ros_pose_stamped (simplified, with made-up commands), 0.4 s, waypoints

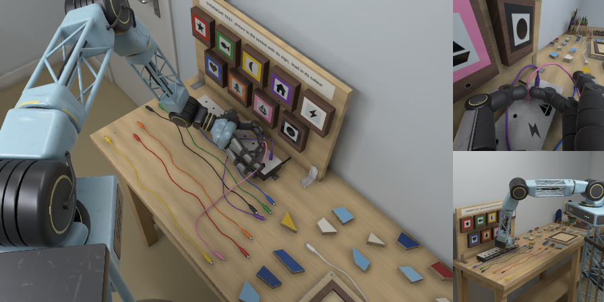R 518 -486 68, -38 -88 -30, -91 41 -4, 3, tips 0 -15 159, 30 95 177, 0 11 161, -30 94 176. Base. Camera -302 -284 1156, 60 -6 -80, -10 -99 0
pose: {position: {x: 0.5181, y: -0.4864, z: 0.0679}, orientation: {x: 0.428, y: -0.683, z: 0.336, w: 0.488}}
gripper: {position: 0.0027}
thumb: {thumb_x: 0.0000, thumb_y: -0.0146, thumb_z: 0.1591}
index: {index_x: 0.0303, index_y: 0.0948, index_z: 0.1766}
middle: {middle_x: 0.0000, middle_y: 0.0113, middle_z: 0.1614}
ring: {ring_x: -0.0303, ring_y: 0.0941, ring_z: 0.1760}
base: {forward: 0.0000, left: 0.0000, turn_left: 0.000}

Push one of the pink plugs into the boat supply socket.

pose: {position: {x: 0.5180, y: -0.4851, z: 0.0657}, orientation: {x: 0.430, y: -0.683, z: 0.333, w: 0.487}}
gripper: {position: 0.0003}
thumb: {thumb_x: 0.0000, thumb_y: 0.0069, thumb_z: 0.1442}
index: {index_x: 0.0303, index_y: 0.0938, index_z: 0.1766}
middle: {middle_x: 0.0000, middle_y: -0.0209, middle_z: 0.1362}
ring: {ring_x: -0.0303, ring_y: 0.0942, ring_z: 0.1759}
base: {forward: 0.0003, left: 0.0000, turn_left: 0.000}
